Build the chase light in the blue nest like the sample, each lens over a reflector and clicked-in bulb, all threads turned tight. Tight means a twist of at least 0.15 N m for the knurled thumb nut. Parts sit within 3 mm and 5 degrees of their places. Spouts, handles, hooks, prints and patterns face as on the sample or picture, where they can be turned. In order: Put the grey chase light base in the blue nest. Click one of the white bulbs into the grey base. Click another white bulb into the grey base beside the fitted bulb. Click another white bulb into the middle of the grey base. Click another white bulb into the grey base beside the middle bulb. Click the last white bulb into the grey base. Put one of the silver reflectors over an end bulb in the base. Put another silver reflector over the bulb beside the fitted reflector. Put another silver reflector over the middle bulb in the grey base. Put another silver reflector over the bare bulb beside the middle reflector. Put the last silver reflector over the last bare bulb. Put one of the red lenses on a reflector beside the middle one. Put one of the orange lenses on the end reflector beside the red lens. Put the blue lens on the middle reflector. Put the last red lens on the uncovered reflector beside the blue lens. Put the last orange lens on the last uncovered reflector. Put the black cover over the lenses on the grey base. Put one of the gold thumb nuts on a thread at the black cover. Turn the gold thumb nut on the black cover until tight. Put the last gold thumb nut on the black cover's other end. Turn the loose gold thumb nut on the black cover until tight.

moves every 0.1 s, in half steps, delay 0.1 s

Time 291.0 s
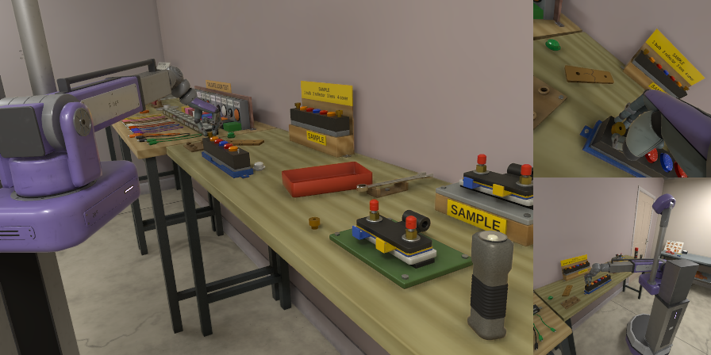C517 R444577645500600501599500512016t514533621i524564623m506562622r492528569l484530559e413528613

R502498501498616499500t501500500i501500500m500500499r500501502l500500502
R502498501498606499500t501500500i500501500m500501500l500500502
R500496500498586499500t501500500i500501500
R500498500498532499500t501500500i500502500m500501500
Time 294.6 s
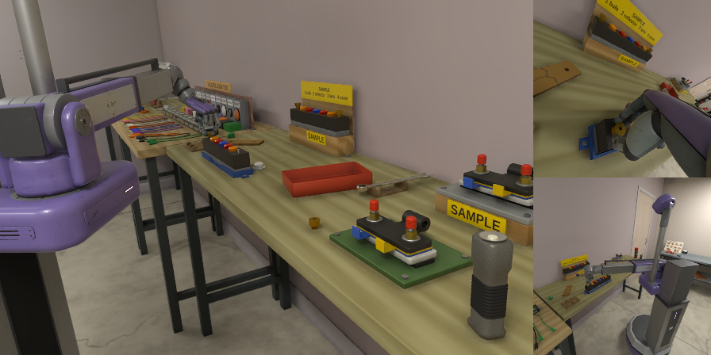C517 R444577646500600501589500455018t512531622i524564623m506564622r492529570l483530560e413528629

R500498500498534501500t501500500i500501500m500501500
R501498498498458501500t502499500i500502500
R499498496498406501500t502497500i500503500m500503500
R499498496500388500500m500504499
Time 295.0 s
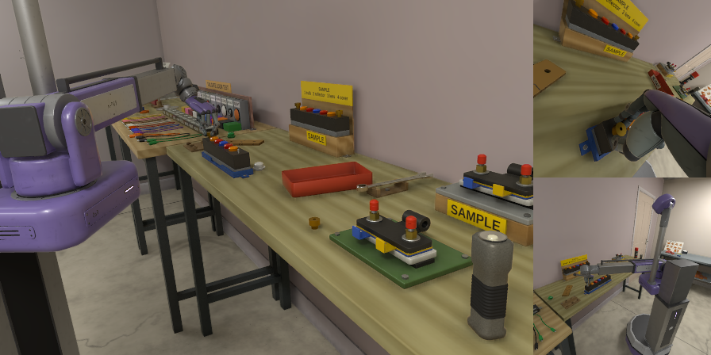C517 R444577646500600500595500469021t514529622i524566623m506565622r492530571l483530560e413528625

R501498498500384500500
R501498496501382498500t500498500i500502500m500501500r500500503l500501505
R501498496502384501500t501498500m500501501r500501505l499501507
R501498496502384501500r500500504
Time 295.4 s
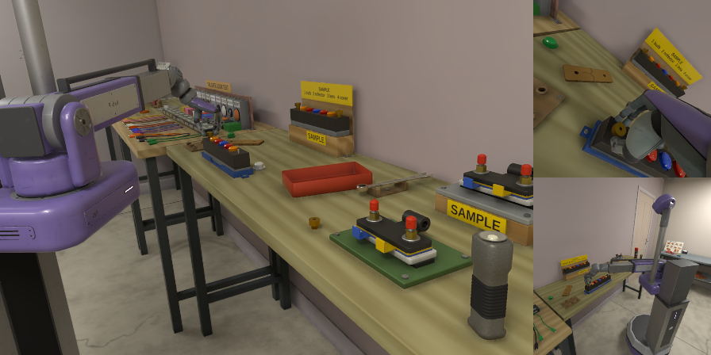C517 R444578645500600499587501549027t514527622i524569623m506568622r492530573l483530564e416528604

R501498496502384501500r500501503
R503498497501384502500r500501503l500501502
R502496499501384502500l500502504
R504496499503384503500
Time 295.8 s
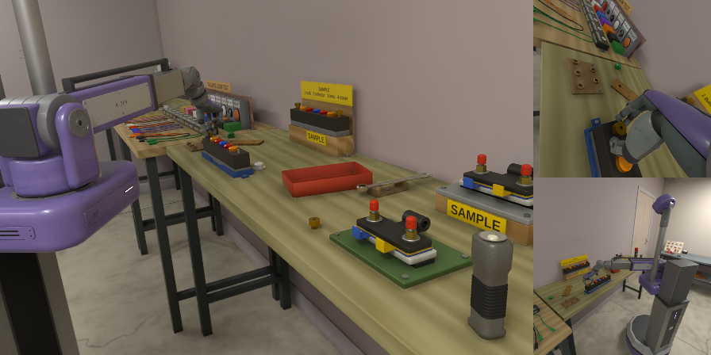C517 R444578645501600498522502598028t515526622i524569623m506569623r492531577l482532568e432528594

R504496499503396503500t500503500i500495500m500497500l500501503
R504496499501414502500t500504500i500493499m500496500
R501496498501442502500t500504500i500493499m500496500
Rt500504500i500498499m500496500
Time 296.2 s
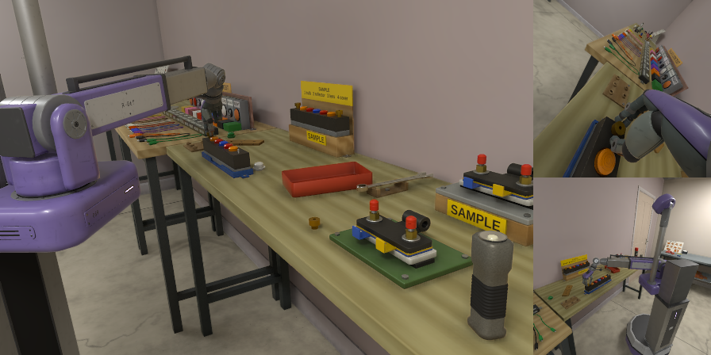C517 R444577645501600500462500592021t515529622i524565623m506566623r492531578l482532570e447528598

Rt500504500i499500500m500496500
R501498498499498502500m500496500
Rt500499500i499501500m501500500
Rt501506498i500496499m500497498r500500498l500500499
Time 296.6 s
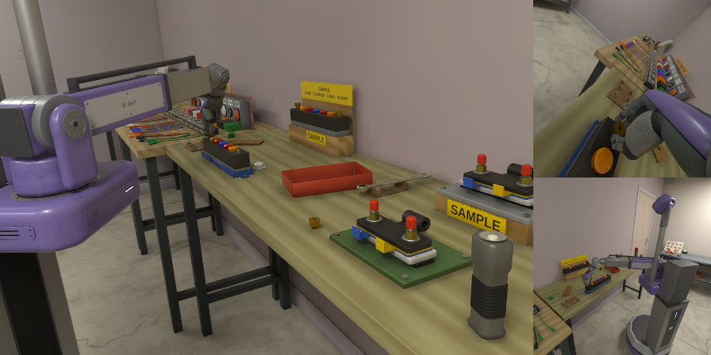C517 R444577645500600500459500591019t515531622i523566623m506563623r492531578l482532570e448528598

Rt501513495i499493498m500494497r500499496l501499496
R501498498500526500500t502517493i499491498m499491496
R499498498500570500500t501513496i499494499m500493498r500499496l502499496
R499498498500604500500t501510497i499495499m500495498r500499496l501499496
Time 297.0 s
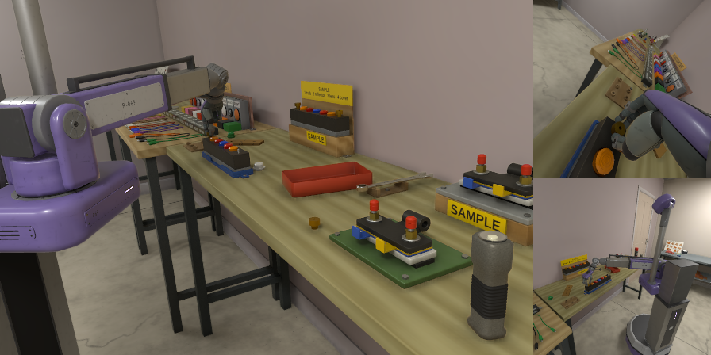C517 R444578645500600500480500598016t515533621i524565623m506562622r492530575l483531566e443528595

R498498499500614500500t501511497i499494499r500499496
R498498499501614498500t502513496i499493499m500493498r500499496l501499496
R498498499501616498500t503515495i499492498m499492497r500499496l501500496
R498498499501614498500t503516494r500499496
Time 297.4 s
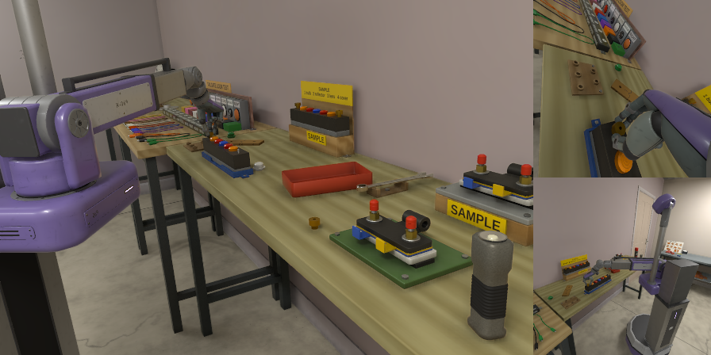C517 R444578645499600500558501582016t514533621i524564623m506563623r492529571l484530561e425528596

R500498500501616498500r500499496l500500497
R500498500499616498500m500492497r500499496l500500498
R499496502499616498500
R502496501499616498500t502508497i499496499m500496498r500500499
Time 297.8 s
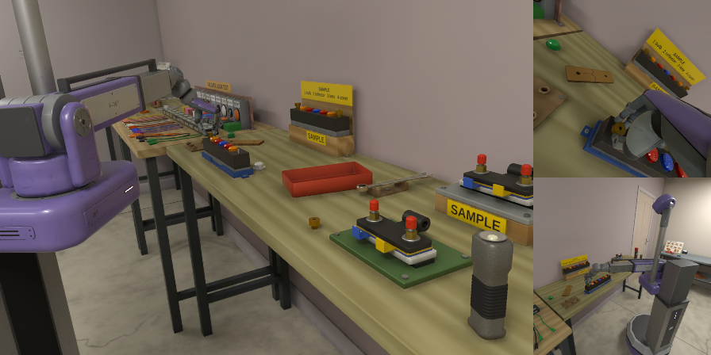C517 R444578645499600501599501513015t514533621i524564623m506562622r492528567l483530558e413528613

R502496501499618498500t501500500i500500501m499500500r500501502l500500501
R502496501498606499500t501500500i500501500
R500496500498586499500t501500500i500501500m500501500
R501498498498534501500t501500500i500501500m500501500
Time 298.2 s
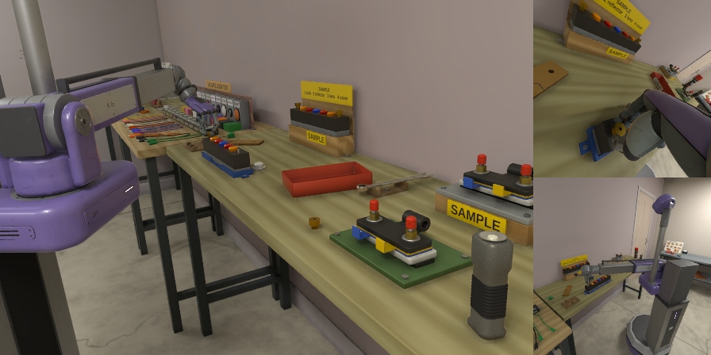C517 R444577646501600501582500443019t513531622i524565623m505564623r492529569l483530559e415528633

R501498498498460501500t501499500i500502500
R501498496498406501500t501496499i500504499m500503499
R499498496498386499500i500503499m500504499
R501498498500382500500t500498500i500501500
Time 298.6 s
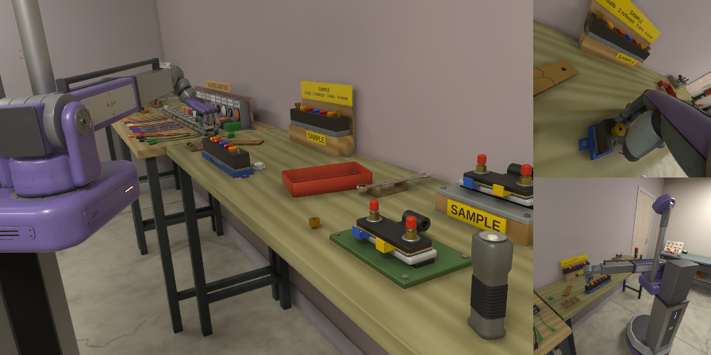C517 R444577646500600499599500489024t514528621i524568623m505567622r492529569l483530559e412528620

R501498498502382501500t500498501m501502501r500500503l500501504
R501498496502382501500t501499501i500501500m501501501r499502505l500500505
R502498494502386501500m501501501r499502505l500500506
R501498496502384501500t501499500r499502505l499501507
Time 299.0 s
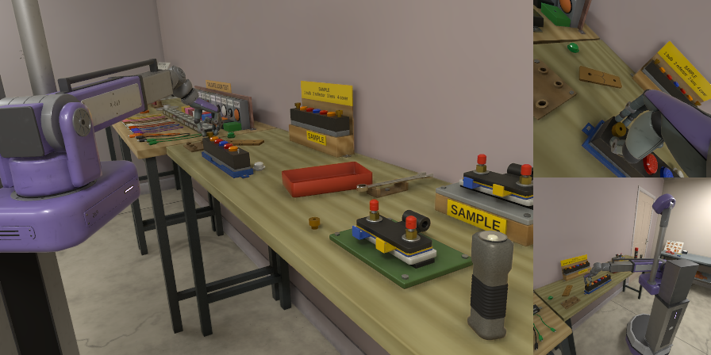C517 R444578645500600499575501566028t515526622i524569623m506569623r492530573l483531563e420528600

R503498497502384501500
R503496497502384501500r500500502l499501505
R502496499501382502500r500500502
R504496499503392503500t500504500i500498500m500496500l500501503
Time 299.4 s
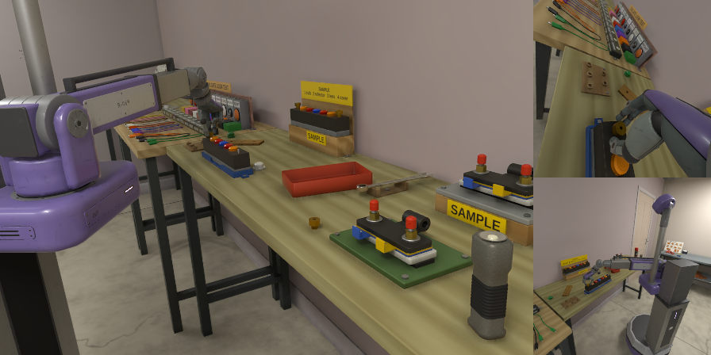C517 R444578645501600498503501600029t515526622i524569623m506569623r491531577l482531569e437528594

R504496499503412503500t500505500i500495500m500495500
R502496499501442502500i500492500m500495500
R500496500499474502500t500504500i500496500m500495500
R501498498t500504500i500496500m500498500
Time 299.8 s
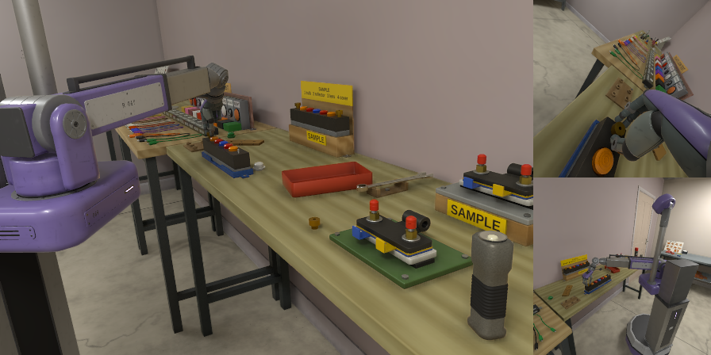C517 R444577645501600500460500591019t515530622i524564623m506564623r491531578l482532570e448528598

Rt500500499i500499500
Rt501506498i499495499m500496498r500500498l501500499
R499498498500524500500t501512496i498492498m500493497r500499496l501499496
R499498498500568500500t501514495i498491498m500492496l502499496
R499498498500602500500t502515495r500499496l502499496
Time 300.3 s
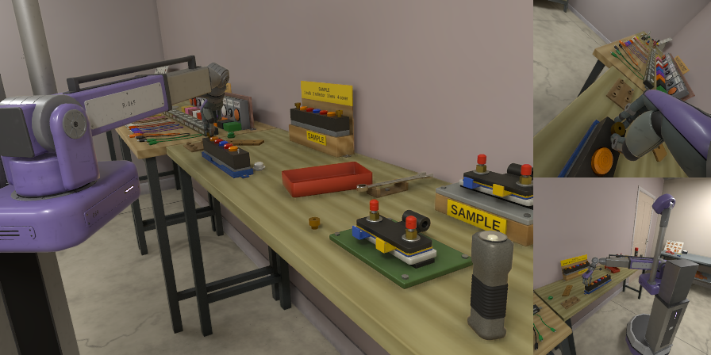C517 R444577645500600499480501598016t515532621i524563623m506563623r491531576l482531567e443528596

R499498498500614500500t503515495i499491498m500492497r500499496l502500496
R499498498502618499500i499490498r500499496l501499496
R498498499501616498500r500499496l501499496
R498498499501616498500m499491497r500499496l500499496
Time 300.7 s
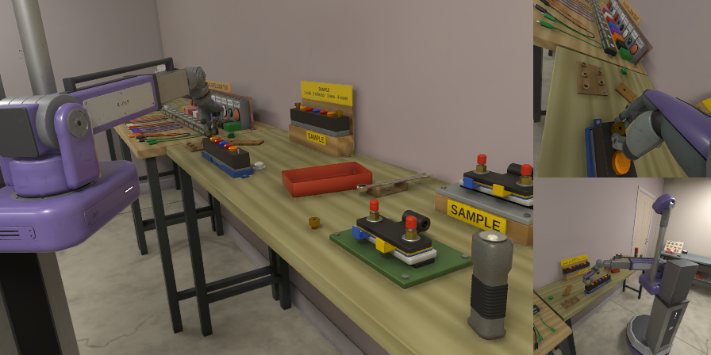C517 R444578645499600500549501587015t515533621i524563623m507563623r492530573l484531563e425528596

R499498502501618498500
R500498500501618496500t504515494i498492498r500499496l500500498
R500498500499618498500t504516494r500499496l500501498
R500498500499618498500t502508497i499496499m500496498r500500498l500500499
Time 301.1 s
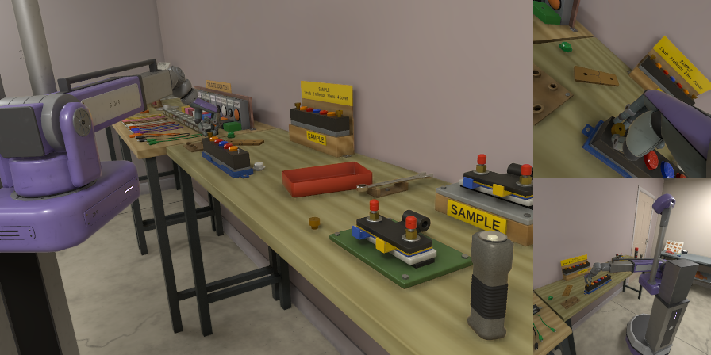C517 R444578645500600501597500523015t514532621i524562623m506562623r492529569l483530559e413528612

R502496501498618499500t501500500i501500500m501500500r500501502l500500501
R500496500498604499500t501500500i500501500m500501500
R500496500498586499500t503499500
R500498500498534499500i499502500m499500499
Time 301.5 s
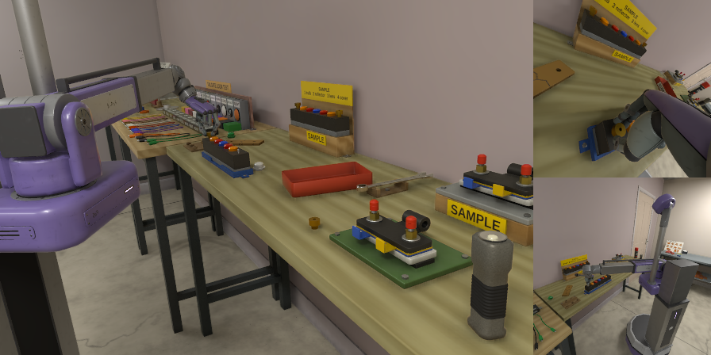C517 R444577646500600501582500443018t510530621i525562623m506564623r492529570l483530559e415527633

R501498498498460499500t504499500m500500499
R499498496498406501500t502496500i500506500m500504499l500500501
R499498496500386500500t502494500i500507500m500506500r500501504l500501506
R501498496500384500500t501495500i500505500m500505500r500501506l499501507
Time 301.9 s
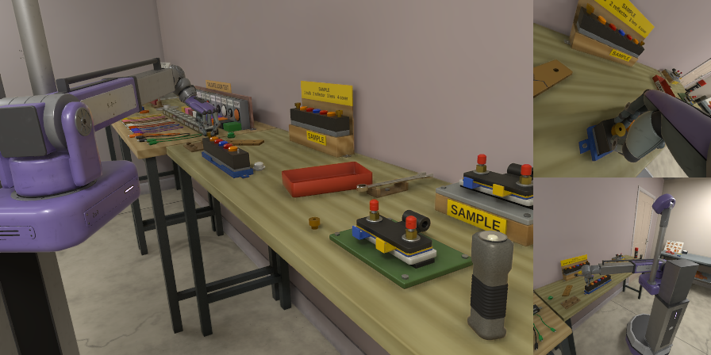C517 R444577646500600499598500479024t514528621i524566623m506566622r492529570l483530560e412528620

R501498496500384500500t501499500r500501503l499502508
R501498498502384501500r500501503
R501498496502384501500r500501503l500501503
R501496496502384501500l500501502
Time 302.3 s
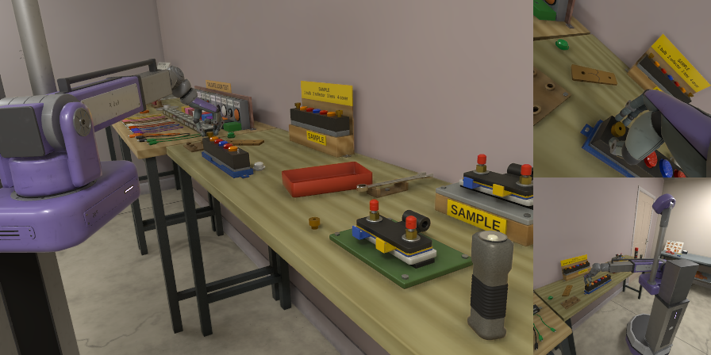C517 R444578646500600499581501558030t515525621i524570623m506570622r492531576l482532568e419528600

R503496497502384501500l500501502
R503496497503384503500l500500502
R504496499503384503500
R504496499503394503500t500502500i499497500m500498500l500500501
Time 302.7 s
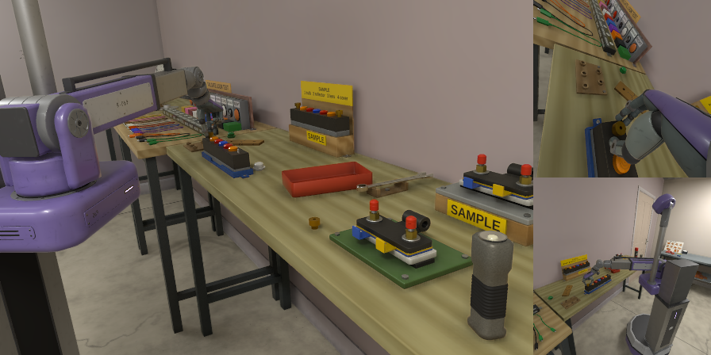C517 R444578645501600499513501599029t515525621i524570623m506570622r492531578l482532570e437528594

R504496499501414502500t500506500i499496500m500494500
R502496499501442502500t500504500i500495500m500491500
Rt500503501i500495500m500496501
Rt500503501i500495500m500496501
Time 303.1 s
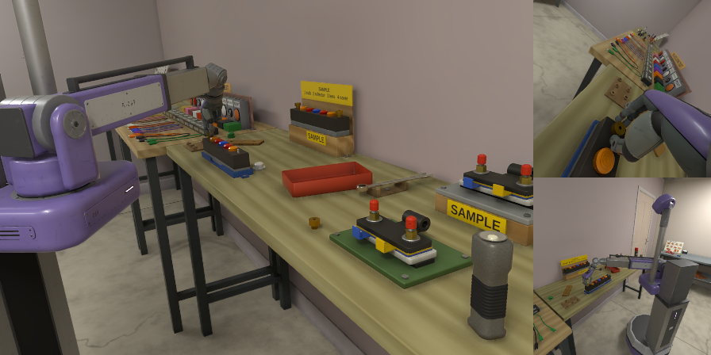C517 R444577645501600500460500592020t515530621i524566623m506564623r492531578l482532570e448528598

Ri500499500m500502500
R501498498500500500500t500501499i500498499m500498499
R499500498500524500500t500507497i499495499m500495498r500499498l501500499
R499500498500568500500t501514495i498490498m500491497r500499496l501499496
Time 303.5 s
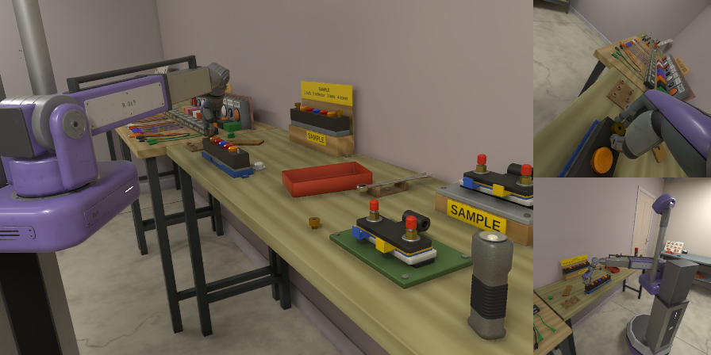C517 R444577645500600500461500592019t515531622i524565623m506564623r492531578l482532570e447528597

R499498498500602500500t502518494i498490498m500490497l502499496
R499498498501614498500m500490496r500499496l502499496
R501498498501618498500t506516494m499488495r500499496l501499496
R501498498501616498500t508516494r500499496l501499496
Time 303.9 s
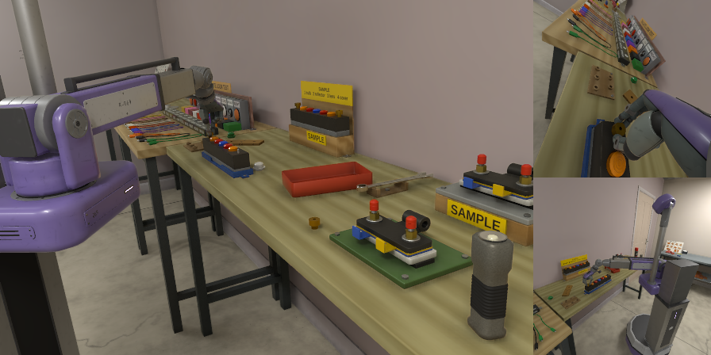C517 R444578645500600499530501595015t510533621i524562623m507564623r492530575l483531566e429528594

R501498498501618498500t510516494r500499496l501499496
R502498499501618498500t512515494r500499496l501500496
R501498496500456500500
Rt515516494i498493498m499487495r500499496l500500498
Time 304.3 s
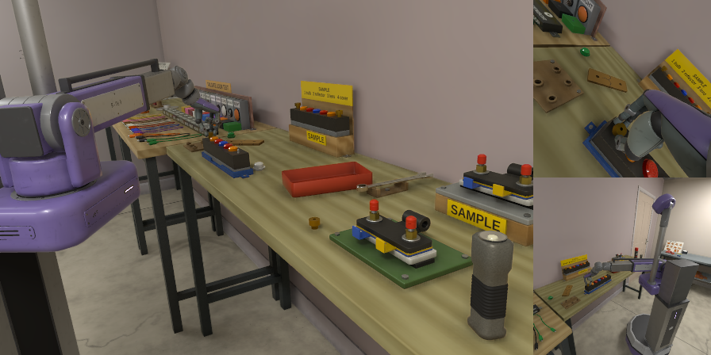C517 R443578646499600499587501550014t507534620i524560622m506564623r492529570l484530560e419527602

R504496493r500499496l500500498
Rt510516494i498490498m500490496r500499496
hold
R500496500502508501500t507522491i497487497m500488495r500500497l500501499
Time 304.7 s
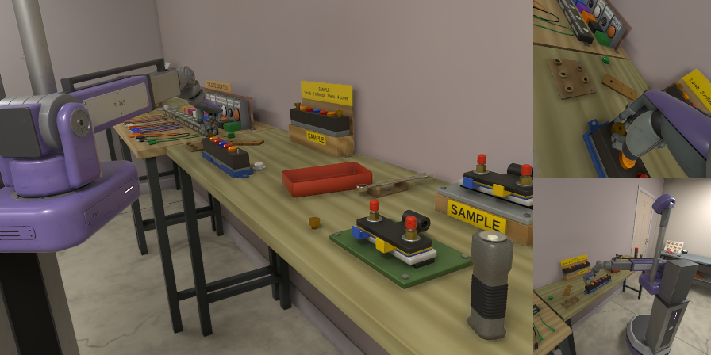C517 R444578645499600499559501581015t515533621i524562623m506562623r492528567l484530558e424528596

R502496501502520501500t508523490
R502496501502530499500t508524490
R502496499501534498500r499501498
R501496498500536500500
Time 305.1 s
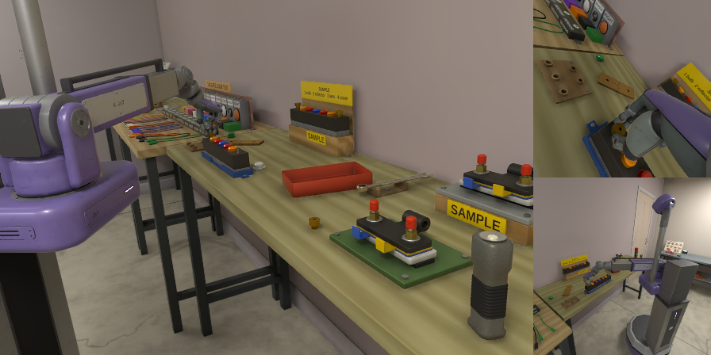C517 R444577646500600500570500572014t513532621i524561622m506562623r492528565l483531556e421528599

R502496499500536500500t512524489m500487494
R502496499500530500500
R501496496500522500500
R501498498500494500500t516525489r500500498
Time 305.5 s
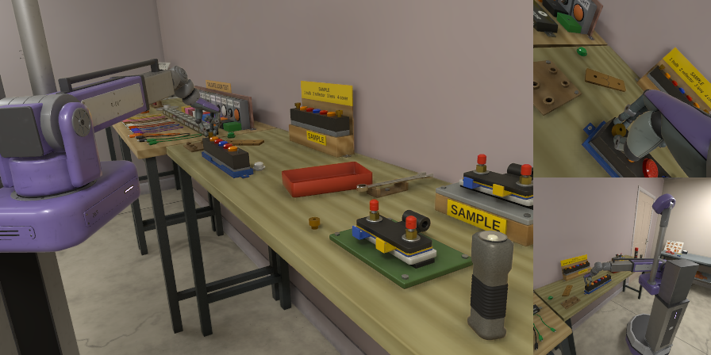C517 R444577646499600500584500554014t510532621i524560622m507562623r492529564l483531556e417528603

R501498498
hold
Rt516525489
hold
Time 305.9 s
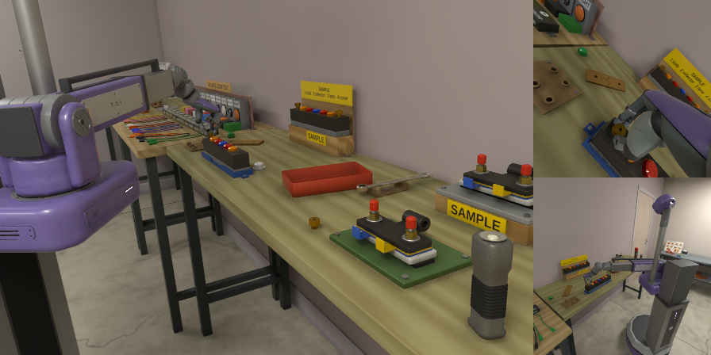C517 R444577646499600500581500558016t509531621i524561623m507563623r492528564l483531556e418528601

Rt512517494i498493498m499491496r500500499
Rt503504499i499498500m500498499r500500499
Rt500499500i500501500m500501500r499500500
Rr499500500
Rt501499500i500501500m500501500r500500499
Rt502499500i500501500r500500499
Rt502496500i500504501m500503500
Rt504493500i500511500m500507499r500500503l500500505
Rt504495500i499512500r500502509l499500506
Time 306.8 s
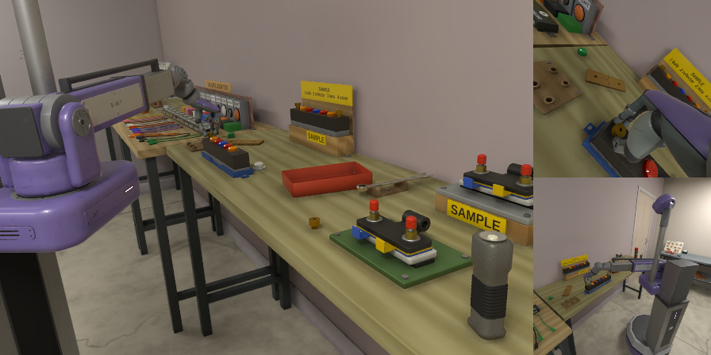C517 R444577646499600500581500558025t511527621i525565623m507567623r492528565l483531557e418528602

Rt503498501i499505500m499503500l500500506
Rt502501500i499499499r500501505l500501508
Rr499501506l500501508
Rt501501500m500499500r499501505
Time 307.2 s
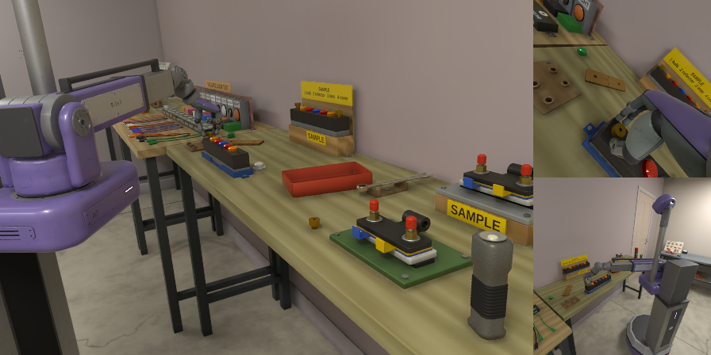C517 R444577646499600500582500558030t514525622i523570623m506570623r492530574l482532566e418528602

Rr500501503l500501502
Rr500501501l500501502
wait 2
R501476498
R501454498l500500501
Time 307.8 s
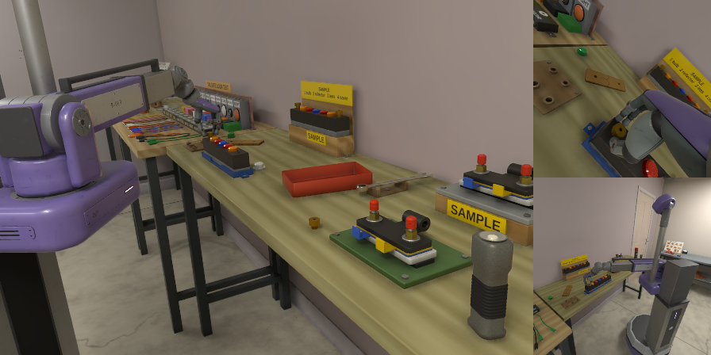C517 R444577646499600500582500558029t515525622i523569623m506570623r491532578l482533570e418527602

R501448496
R501458496
R501474498
hold
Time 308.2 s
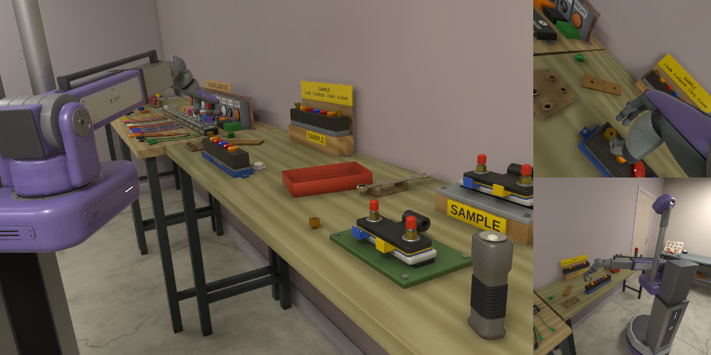C517 R444568646499600500582500558029t515525622i523569623m506570623r491532578l482532570e418519601

hold
hold
B498496500
B492485500
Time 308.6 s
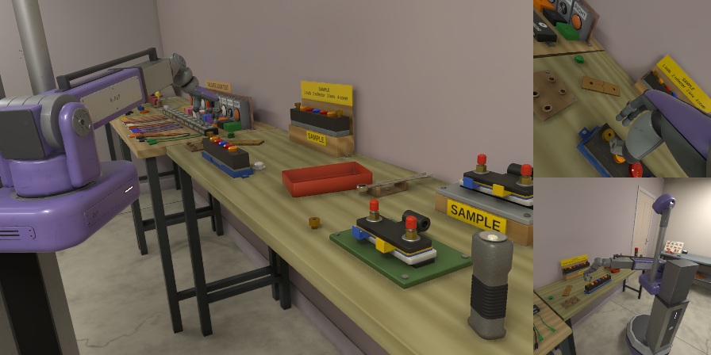C517 R444568646499600500582500558029t515525622i523569623m506570623r491532578l482532570e418519601

B485471500
R496494493501500498500 B480461501
B480459501
B483465500
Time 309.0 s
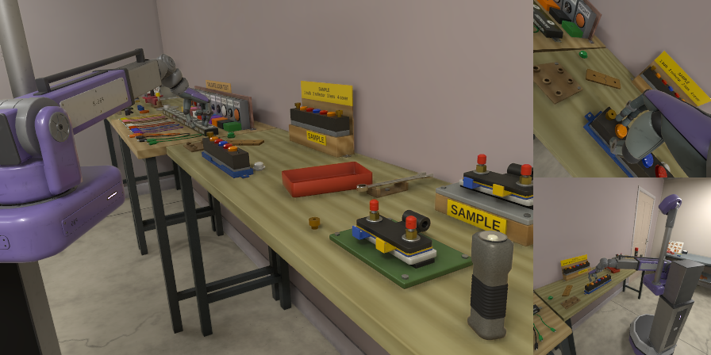C517 R434567632500600500581500558029t515525622i523569623m506570623r491532578l482532570e408519588

B489477500
hold
hold
hold
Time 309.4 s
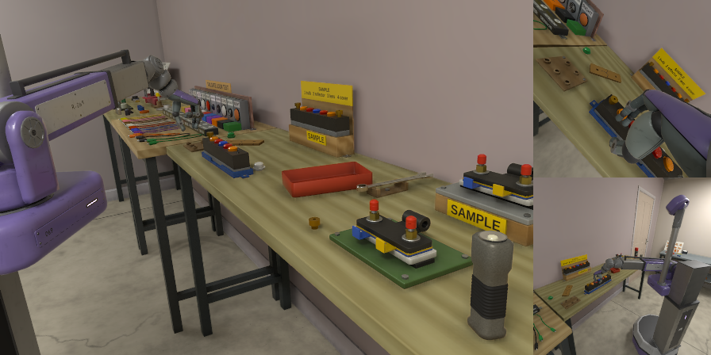C517 R430568628500600500581500558029t515525622i523569623m506570623r491532578l482532570e405520583

hold
hold
R517500482t500497500i500503500m500503500
R538504467500498500500
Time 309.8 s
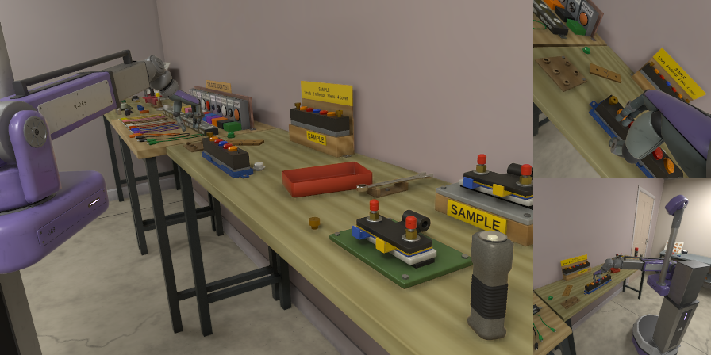C517 R431568626500600500581500558030t515525622i523570623m506570623r491532578l482532570e405520582

R560506448500496500500
R576506434500494500500
R583508423500494500500
R587510418500494500500
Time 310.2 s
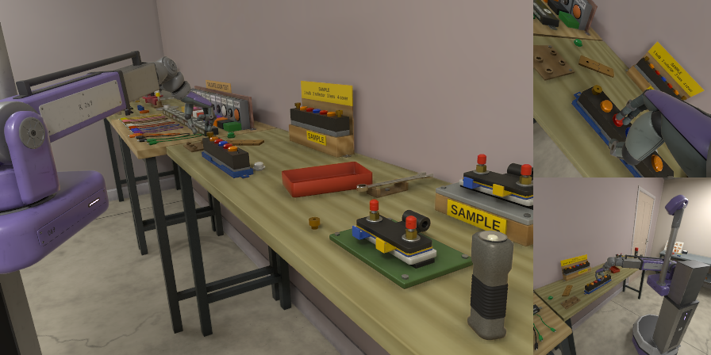C517 R446569614500600500579500561035t514523622i523572623m506573623r491532578l482532570e418521570

R584508420500494500500
R581508419500494500500
R577508416500494500500
R576508411500494500500
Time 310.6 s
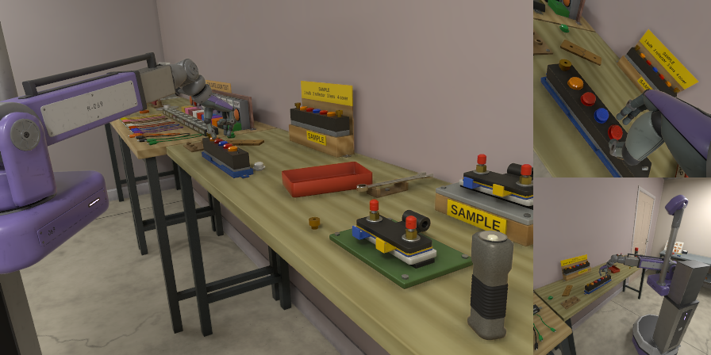C517 R463572597500600500576500565035t514523622i523572623m506573623r491532578l482532570e432523554

R571508410500494500500
R567508409501494498500
R566508404499496498500
R564508404498496499500
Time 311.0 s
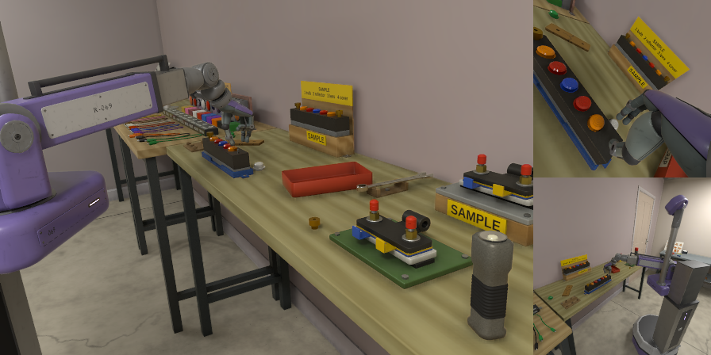C517 R477574578500600501573500568035t514523622i523572623m506573623r491532578l482532570e444525536

R563510401500494500500
R559510398500494500500
R555508397498494499500
R551508398498494499500
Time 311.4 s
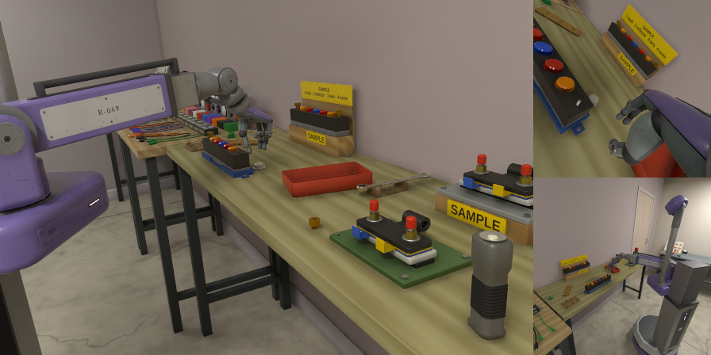C517 R490576558500600500570500571035t514522622i523572623m506573623r491532578l482532570e454527518

R550508395
R546508392500496500500
R544508392500494500500
R540508393498494499500
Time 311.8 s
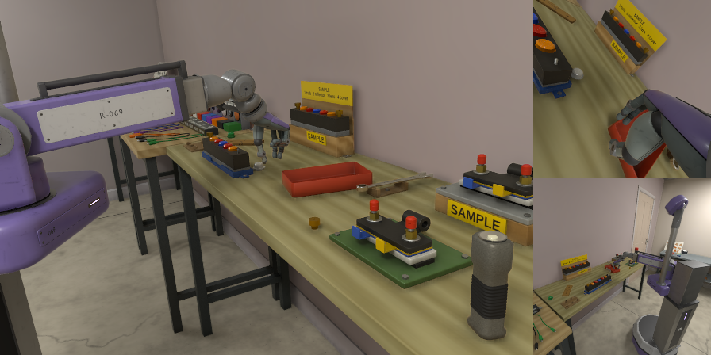C517 R500578536499600501567500574035t514522622i523572623m506573623r491532578l482532570e463529499

R538508392498494499500
R537506390
R533508389500496500500
R531508388500494500500
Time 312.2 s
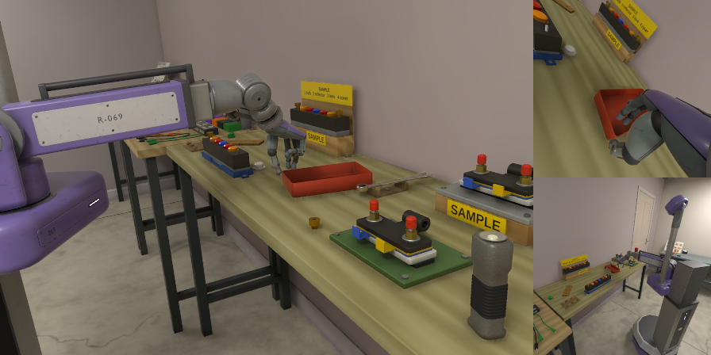C517 R508580513500600501565500576035t514522622i523572623m506573623r491532578l482532570e469530480

R529508388498494499500
R527506389498494499500
R525508387498494499500
R523508388498494499500
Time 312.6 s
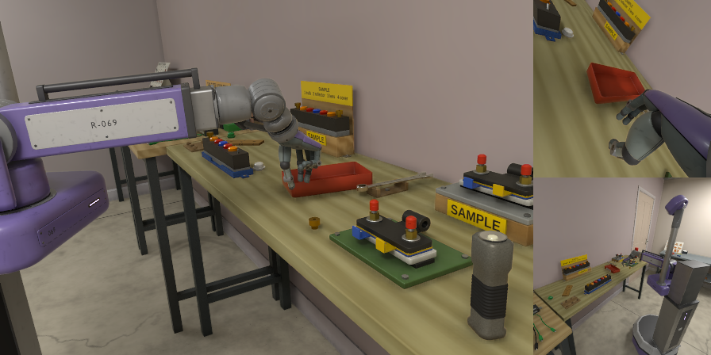C517 R514582490500600501561500579035t514522622i523572623m506573623r491532578l482532570e475532461

R520508391498496499500
R517510401500496500500
R513512425
R509514451
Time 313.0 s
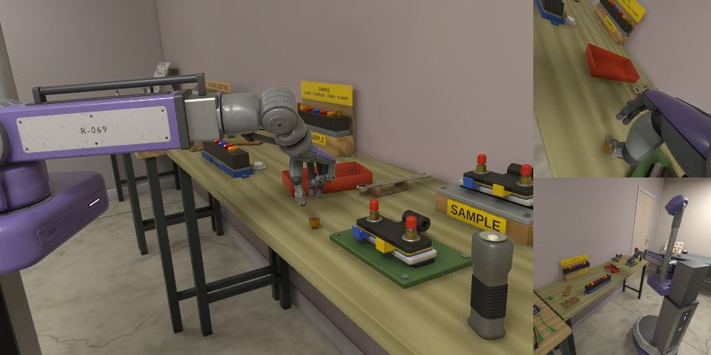C517 R518584470500600501559499581035t514522622i523572623m506573623r491532578l482532570e479534445

R504508476
R500502492
hold
hold
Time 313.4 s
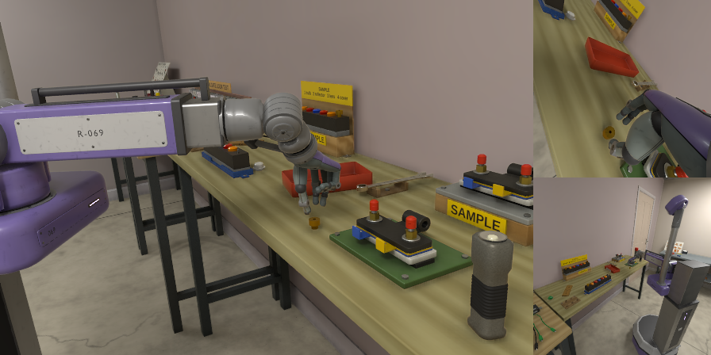C517 R518586467500600500559500581035t514522622i523572623m506573623r491532578l482532570e480535443

hold
R498508501
R497518503
R499524502
R500526500
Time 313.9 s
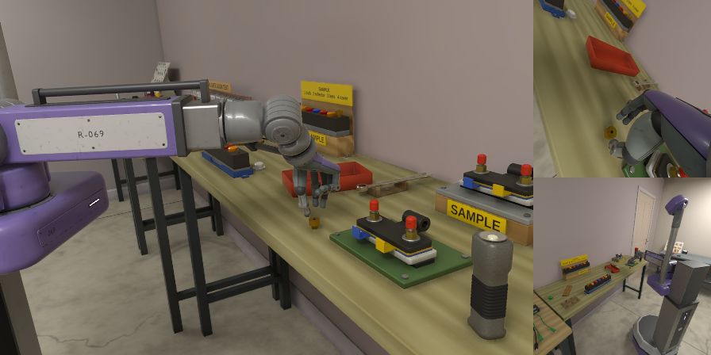C517 R518588468500600500559500581035t514522622i523572623m506573623r491532578l482532570e480538443

R498524499
R498520499t501503500i500499500m500498500
R499516498t501506500i500496500m500494500
R499510498t500509500i500493500m500491500
